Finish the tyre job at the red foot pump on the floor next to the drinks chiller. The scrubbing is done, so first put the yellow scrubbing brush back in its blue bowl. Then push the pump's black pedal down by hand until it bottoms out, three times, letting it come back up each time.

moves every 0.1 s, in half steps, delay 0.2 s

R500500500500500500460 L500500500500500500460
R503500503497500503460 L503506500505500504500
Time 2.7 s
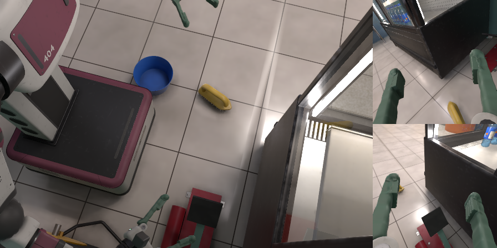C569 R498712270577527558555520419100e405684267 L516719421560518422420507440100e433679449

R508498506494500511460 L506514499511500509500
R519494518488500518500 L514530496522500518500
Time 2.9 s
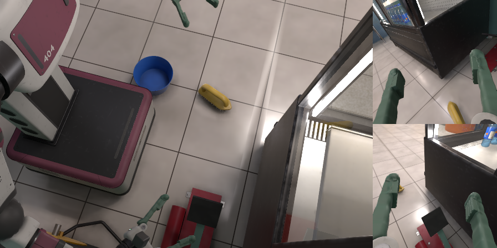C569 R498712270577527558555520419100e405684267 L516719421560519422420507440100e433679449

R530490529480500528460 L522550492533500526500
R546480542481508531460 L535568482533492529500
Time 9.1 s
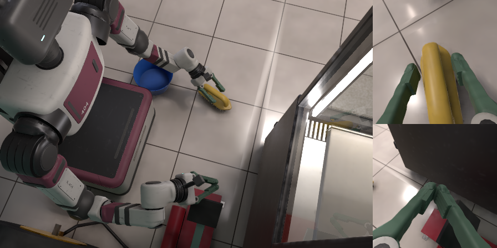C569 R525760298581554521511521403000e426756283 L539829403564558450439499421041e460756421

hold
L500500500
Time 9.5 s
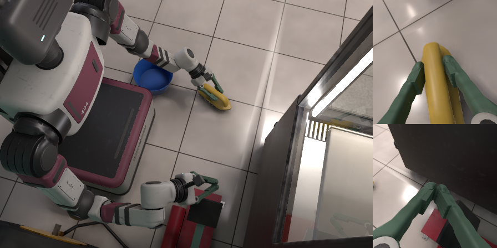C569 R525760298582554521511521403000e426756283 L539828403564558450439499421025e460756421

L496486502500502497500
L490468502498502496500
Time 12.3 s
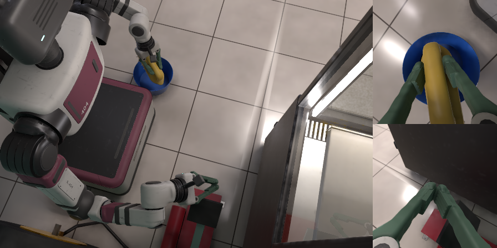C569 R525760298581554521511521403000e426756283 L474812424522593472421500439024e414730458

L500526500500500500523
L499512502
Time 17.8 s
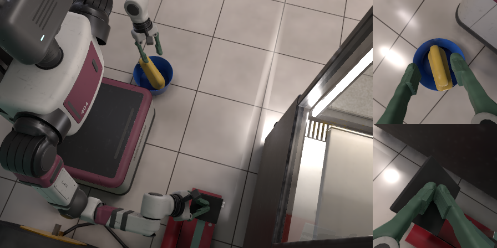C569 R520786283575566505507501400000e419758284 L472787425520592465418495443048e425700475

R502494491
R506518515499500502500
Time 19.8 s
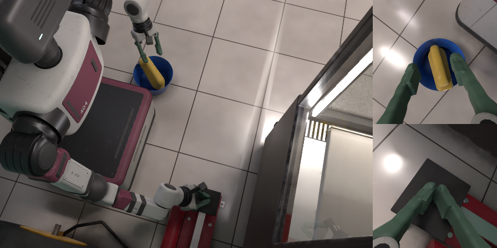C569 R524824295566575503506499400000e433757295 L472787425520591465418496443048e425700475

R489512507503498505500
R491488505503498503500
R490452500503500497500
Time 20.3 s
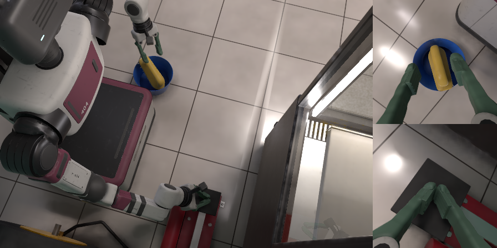C569 R524822295567575504507499400000e431758295 L472787425520591465418496443048e425701475

R489422478503500493500
R488420470503500493500
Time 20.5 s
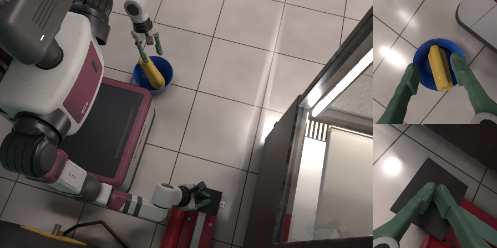C569 R523812294569572504506499400000e427759294 L472787425520591465418496443048e425700475

R489420463503500493500
R489422456502500491500
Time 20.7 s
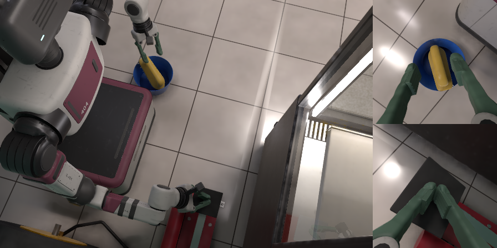C569 R522802291571570504506499400000e423759292 L472787425520592465418495443048e425700475

R490428451500500490500
R491444457499500492500
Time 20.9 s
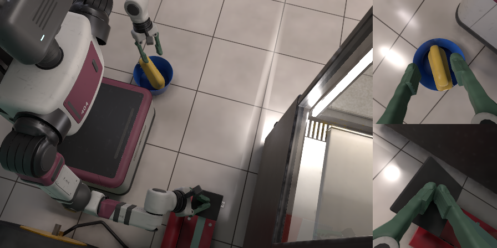C569 R521790286574567505507501400000e419758284 L472787425520592465418495443048e425700475

R495466468499502494500
R502494491
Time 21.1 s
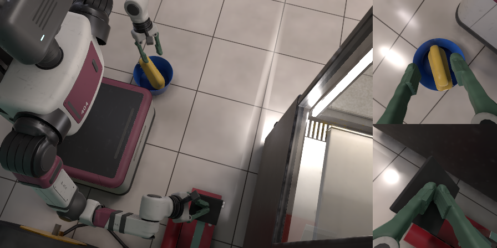C569 R519784282575565506507501400000e418757280 L472787425520592465418495443048e425700475

R504518514500500500500
R508544532499500504500
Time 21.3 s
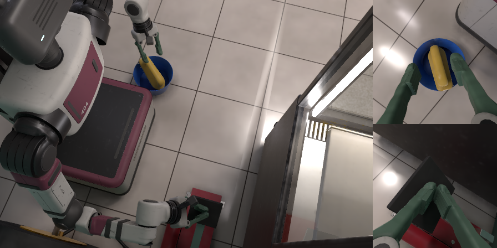C569 R519780278577564505507500400000e417755276 L472787425519592465418495443048e425700475

R509564543499500507500
R510584549500500510500
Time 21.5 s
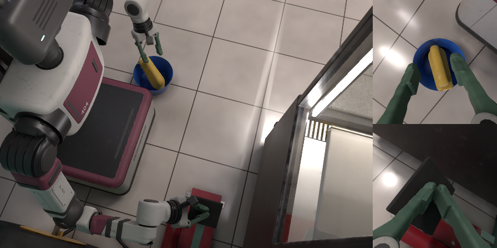C569 R519782280577564505506500400000e418756278 L472787425520592465418495443048e425700475

R508594547500500513500
R506600543502500514500
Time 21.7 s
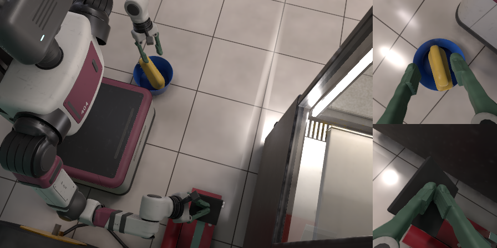C569 R521788284575566505506500400000e419758284 L473787425520592465418495443048e425700475

R503604538502498514500
R499596530501498511500
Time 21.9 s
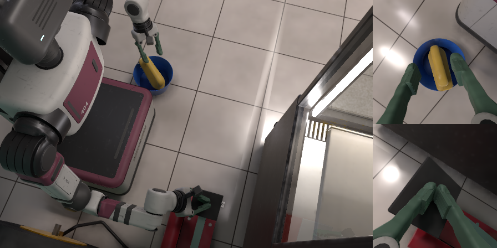C569 R522798289573568504506499400000e422759290 L472787425520592465418496443048e425700475

R495586522501500511500
R493574518501500511500
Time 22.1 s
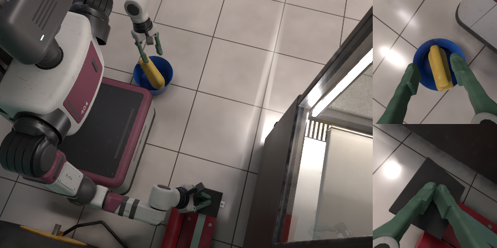C569 R523808293571571504506499400000e425759294 L472787425520592465418496443048e425700475

R492564514501498511500
R490552512502498510500
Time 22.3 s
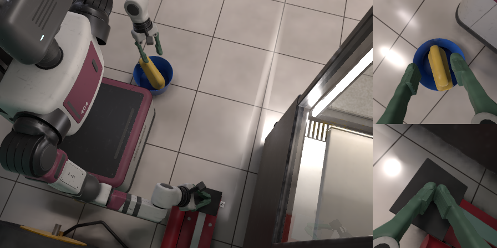C569 R524816294569572503506499400000e428759295 L472787425520591465418496443048e425700475

R490542510
R490534510504500508500
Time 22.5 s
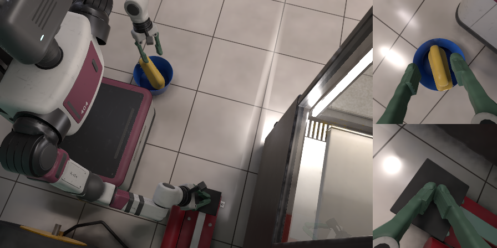C569 R524821295568574503506499400000e431758295 L472787425520591465418496443048e425700475

R488530508
R488532508
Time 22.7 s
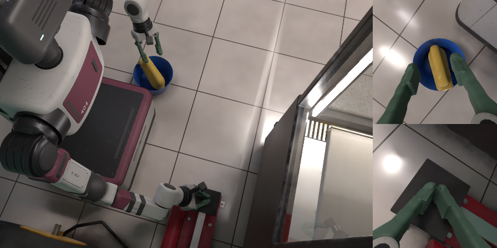C569 R524824295567574503506499400000e433757295 L472787425520591465418496443048e425700475

R490534510
R488534508
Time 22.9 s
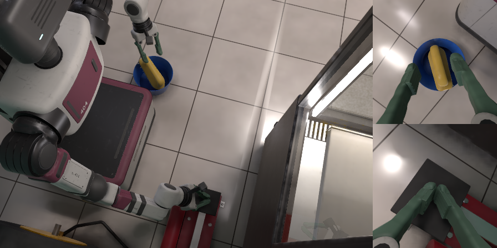C569 R524824295567574503506499400000e433757295 L472787425520591465418496443048e425700475

hold
hold
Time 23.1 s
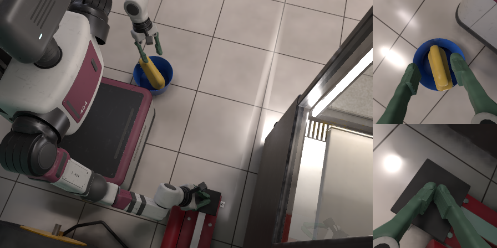C569 R524824295567574503506499400000e433757295 L472787425520591465418496443048e425701475

R488516508
R488494506503500503500
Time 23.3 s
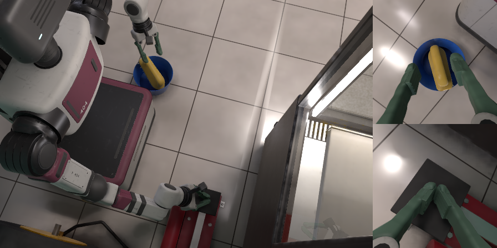C569 R524824295567574503506499400000e433757295 L472787425520591465418496443048e425701475

R489458501504498498500
R488432496504498495500
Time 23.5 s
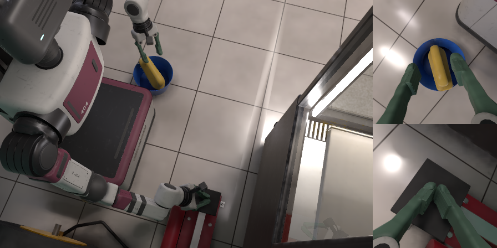C569 R524823295567575503506499400000e433757295 L472787425520591465418496443048e425701475

R490422487504500495500
R489420478502500494500
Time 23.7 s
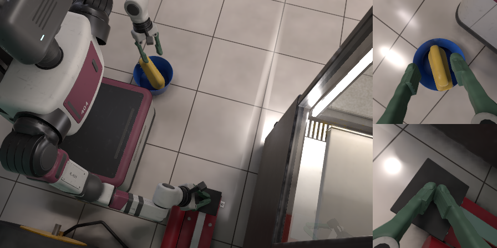C569 R524816294569573504507499400000e429758295 L472787425520591465418496443048e425700475

R488418470502500491500
R489418463502500491500
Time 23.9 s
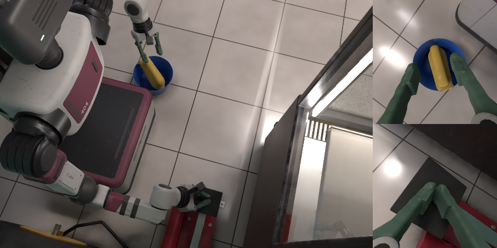C569 R523805292570571504506500400000e425759294 L472787425520592465418495443048e425700475

R488420454502500491500
R489422450502502488540
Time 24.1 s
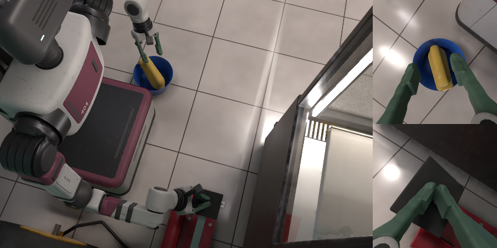C569 R521795288573568505506500400000e422759290 L472787425520592465418495443048e425700475

R487426456497506485540
R487428469489508481540
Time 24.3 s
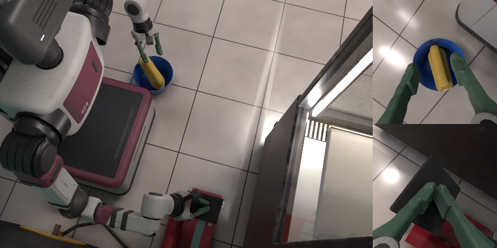C569 R520786283575566505507500400000e419758284 L472787425520592465418495443048e425700475

R480422497488510477540
R472420519492510475540
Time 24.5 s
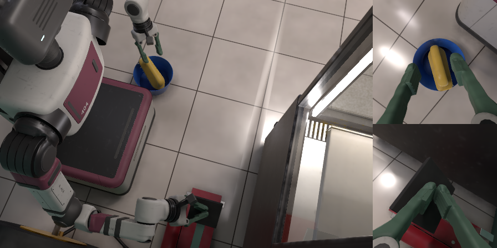C569 R518778279579562502504498400002e416756278 L472787425519592465418495443048e425700475

R479438527495508481540
R487462523497504488537
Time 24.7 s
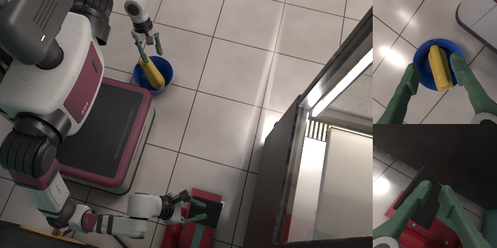C569 R515769279584554496500493400018e413756277 L472787425520592465418495443048e425700475

R493482512
hold
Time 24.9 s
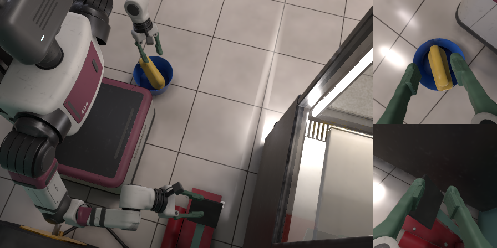C569 R513763282587549493497492400036e409757280 L472787425519592465418495443048e425700475

hold
hold
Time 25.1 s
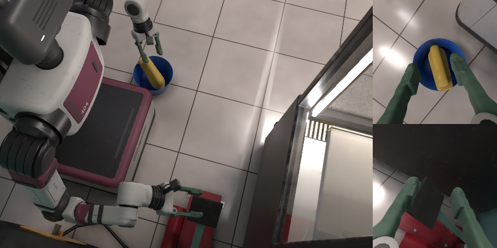C569 R513762283588547493497492400054e408757282 L472787425519592465418495443048e425700475

hold
hold
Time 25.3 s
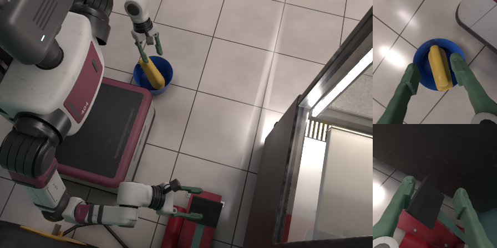C569 R513762283588547493497492400060e408757282 L473787425519592465418495443048e425700475

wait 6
R500500500500502500500
hold
hold
